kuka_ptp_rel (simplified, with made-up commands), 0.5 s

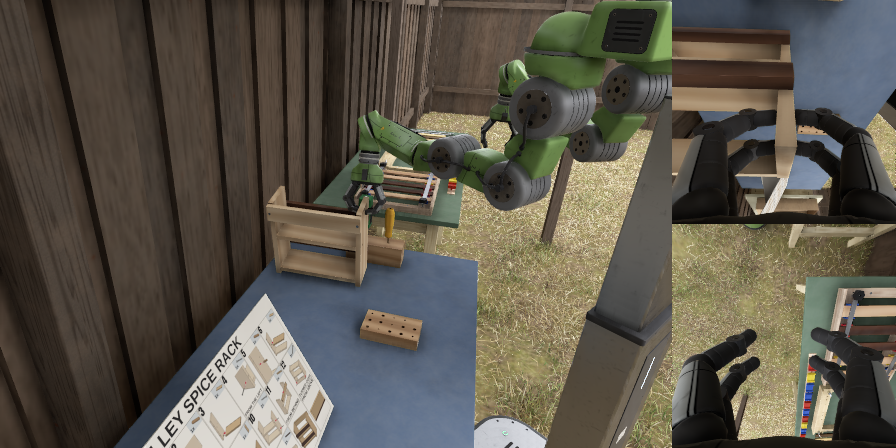R joints 27 27 55 33 121 147 57, 577 -448 344, 6 -1 -100, 80 59 4, 60, tips 19 -38 146, 18 38 147, -18 38 146, -18 -38 147. L joints -4 13 68 16 39 -137 89, 560 216 239, -16 21 -96, -81 -59 0, 11, tips 20 14 130, 18 -12 131, -18 -13 130, -18 13 130. Torso joints 826. Base. Camera -334 1042 790, 70 -57 -43, -62 -79 3

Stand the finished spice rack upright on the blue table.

R: PTP_REL {A1 0.02, A2 -0.20, A3 2.07, A4 -1.98, A5 0.29, A6 -0.35, A7 0.26}
R: GRIP(59.9)
L: PTP_REL {A1 -5.37, A2 18.53, A3 -18.22, A4 -7.03, A5 -4.21, A6 -1.13, A7 6.32}
L: GRIP(0.0)
SET_torso({t1 -4.3})
